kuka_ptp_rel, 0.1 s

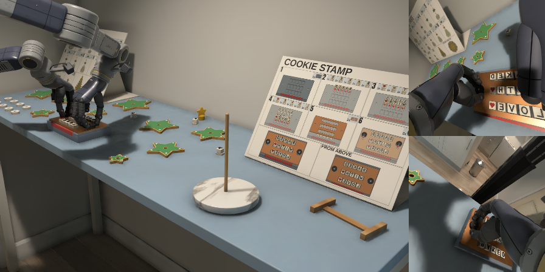R joints 15 66 -97 47 97 -100 -147, 449 -136 49, 0 0 -100, -100 0 0, 21, tips 15 28 124, 24 65 125, 6 64 125, -10 40 66, -21 39 59. L joints -18 16 -31 86 -28 -92 75, 445 24 49, 0 0 -100, -86 -51 0, 21, tips 15 -28 125, 23 -64 126, 6 -64 126, -10 -40 66, -22 -39 59. Torso joints 698. Base. Camera -175 -1306 473, 64 68 -34, 73 -69 0

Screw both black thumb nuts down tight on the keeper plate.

R: PTP_REL {A1 1.78, A2 -0.58, A3 1.28, A4 0.60, A5 0.64, A6 0.96, A7 4.08}
R: GRIP(20.6)
R: SET_index({index_x 0.0, index_y -1.8, index_z 0.1})
R: SET_middle({middle_x -0.2, middle_y 4.3, middle_z 0.1})
L: PTP_REL {A1 1.85, A2 -1.85, A3 -0.14, A4 1.94, A5 0.70, A6 3.74, A7 -6.08}
L: GRIP(6.1)
L: SET_thumb({thumb_x 0.0, thumb_y -4.0, thumb_z -0.9})
L: SET_index({index_x 0.1, index_y -3.4, index_z -0.8})
L: SET_middle({middle_x 0.0, middle_y 2.5, middle_z 0.3})
